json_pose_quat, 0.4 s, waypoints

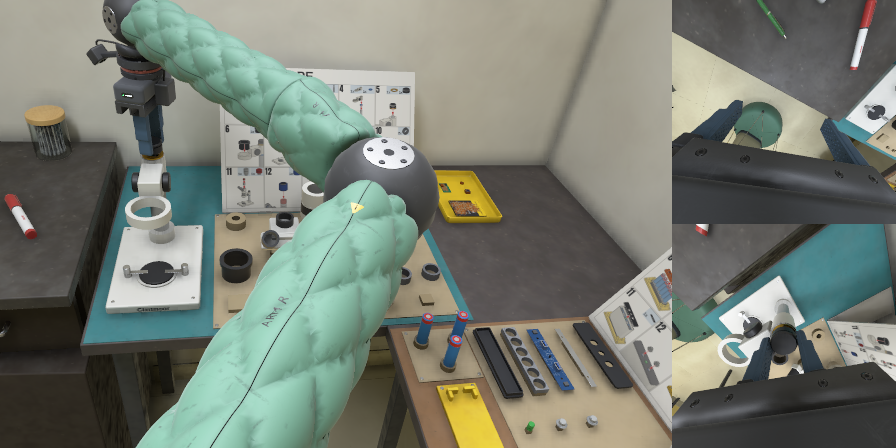R 923 -56 219, 1 -1 -100, 100 -8 1, 34. L 671 239 254, 0 0 -100, 50 -87 0, 110. Camera 117 -381 680, 81 0 -59, 7 -99 10
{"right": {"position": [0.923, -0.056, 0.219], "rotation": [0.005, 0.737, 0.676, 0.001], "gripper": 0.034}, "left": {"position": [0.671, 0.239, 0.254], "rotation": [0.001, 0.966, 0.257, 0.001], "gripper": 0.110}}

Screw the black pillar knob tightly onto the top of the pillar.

{"right": {"position": [0.921, -0.056, 0.218], "rotation": [0.006, 0.952, 0.306, -0.002], "gripper": 0.024}}
